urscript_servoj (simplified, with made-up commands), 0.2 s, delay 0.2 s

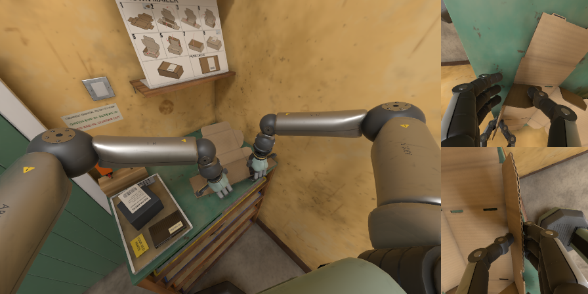R joints 102 51 -118 101 -66 0 -51, 538 -310 875, 8 1 -100, -98 -17 -8, 0, tips 0 -9 144, 23 7 146, 0 7 146, -23 7 146. L joints 95 0 -108 94 -60 -13 21, 510 -131 888, 27 -23 -94, 92 34 18, 46, tips 0 32 145, 23 -29 146, 0 -31 146, -23 -31 147. Torso joints 732. Base. Head -16 41. Camera 136 -25 1467, 72 -21 -66, -28 -96 0
right: servoj([1.7728, 0.8927, -2.0576, 1.7707, -1.1582, 0.0033, -0.8873])
right: rq_move(255)
right: set_thumb([0.000, -0.009, 0.144])
right: set_index([0.023, 0.007, 0.146])
right: set_middle([0.000, 0.007, 0.146])
right: set_ring([-0.023, 0.007, 0.146])
left: servoj([1.6572, 0.0081, -1.8773, 1.6349, -1.0420, -0.2191, 0.3649])
left: rq_move(162)
left: set_thumb([0.000, 0.032, 0.145])
left: set_index([0.023, -0.029, 0.146])
left: set_middle([0.000, -0.031, 0.146])
left: set_ring([-0.023, -0.031, 0.147])
set_torso([0.732])
set_base([0.000, 0.000, 0.0000])
set_head([-0.2786, 0.7144])

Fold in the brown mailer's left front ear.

right: servoj([1.7684, 0.8906, -2.0596, 1.7646, -1.1554, 0.0048, -0.8916])
right: set_thumb([0.000, 0.010, 0.134])
right: set_index([0.023, -0.004, 0.141])
right: set_middle([0.000, -0.004, 0.141])
right: set_ring([-0.023, -0.004, 0.142])
left: servoj([1.6504, -0.0963, -1.8550, 1.4240, -1.0371, -0.0510, 0.3069])
left: rq_move(161)
left: set_thumb([0.000, 0.033, 0.145])
left: set_index([0.023, -0.031, 0.146])
set_base([0.000, 0.000, -0.0002])
